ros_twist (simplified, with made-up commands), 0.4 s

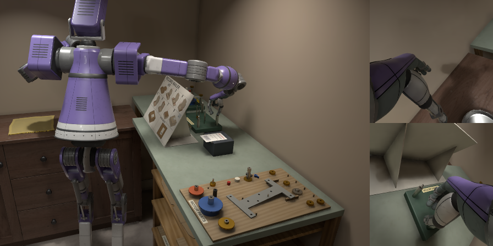R 173 -627 123, 1 1 -100, 51 86 2, 21, tips 15 29 124, 24 65 125, 6 65 126, -10 40 66. L 496 175 245, 0 0 -100, -100 0 0, 96, tips 15 12 123, 21 -106 124, 4 -106 125, -13 -107 122. Base. Camera -1392 -429 725, 92 -2 -39, 0 -100 4

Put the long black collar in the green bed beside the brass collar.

right_twist: {linear: {x: -0.117, y: -0.085, z: -0.014}, angular: {x: 0.01, y: 0.00, z: -1.09}}
right_gripper: {position: 0.021}
right_thumb: {thumb_x: 0.000, thumb_y: 0.000, thumb_z: 0.000}
right_index: {index_x: 0.000, index_y: 0.000, index_z: 0.000}
right_middle: {middle_x: 0.000, middle_y: 0.000, middle_z: 0.000}
right_ring: {ring_x: 0.000, ring_y: 0.000, ring_z: 0.000}
left_twist: {linear: {x: 0.000, y: 0.000, z: 0.000}, angular: {x: 0.00, y: 0.00, z: 0.00}}
left_gripper: {position: 0.096}
left_thumb: {thumb_x: 0.000, thumb_y: 0.000, thumb_z: 0.000}
left_index: {index_x: 0.000, index_y: 0.000, index_z: 0.000}
left_middle: {middle_x: 0.000, middle_y: 0.000, middle_z: 0.000}
left_ring: {ring_x: 0.000, ring_y: 0.000, ring_z: 0.000}
cmd_vel: {linear: {x: 0.000, y: 0.000}, angular: {z: 0.000}}
